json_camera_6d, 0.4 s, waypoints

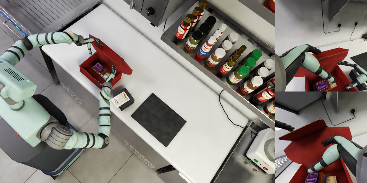R -214 -150 1547, -48 -70 53, 86 -50 13, 81, tips 13 -10 103, 18 89 104, 4 90 105. L -265 -265 1461, 43 70 57, -63 68 -36, 81, tips 13 11 103, 18 -89 104, 2 -92 105. Base. Camera 1575, 16 -39 -91
{"right": {"position": [-0.214, -0.150, 1.547], "rotation": [-0.171, -0.512, -0.842, 0.860, -0.495, 0.127], "gripper": 0.081, "thumb": [0.013, -0.010, 0.103], "index": [0.018, 0.089, 0.104], "middle": [0.004, 0.090, 0.105]}, "left": {"position": [-0.265, -0.265, 1.461], "rotation": [0.643, 0.209, -0.737, -0.634, 0.685, -0.359], "gripper": 0.081, "thumb": [0.013, 0.011, 0.103], "index": [0.018, -0.089, 0.104], "middle": [0.002, -0.092, 0.105]}, "base": [0.000, 0.000, 0.000]}

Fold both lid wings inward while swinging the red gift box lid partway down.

{"right": {"position": [-0.156, -0.109, 1.521], "rotation": [-0.419, -0.568, -0.708, 0.839, -0.540, -0.064], "gripper": 0.081, "thumb": [0.013, -0.011, 0.104], "index": [0.018, 0.089, 0.104], "middle": [0.003, 0.090, 0.105]}, "left": {"position": [-0.303, -0.309, 1.471], "rotation": [0.646, 0.381, -0.662, -0.619, 0.769, -0.161], "gripper": 0.081, "thumb": [0.013, 0.010, 0.103], "index": [0.018, -0.089, 0.104], "middle": [0.003, -0.091, 0.105]}, "base": [0.000, 0.000, 0.000]}
